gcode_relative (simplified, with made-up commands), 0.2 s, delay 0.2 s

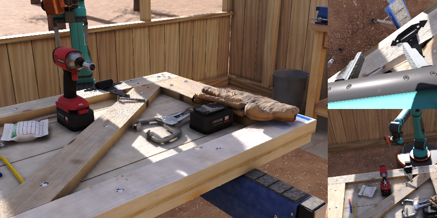R 707 -334 1044, 0 0 -100, 40 92 0, 85. Camera 1966 -897 1292, -74 57 -35, 61 79 -2

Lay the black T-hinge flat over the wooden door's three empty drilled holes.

G91 G1 X7.7 Y9.2 Z-11.9 A-0.1 B0.1 C-8.2 S74.0
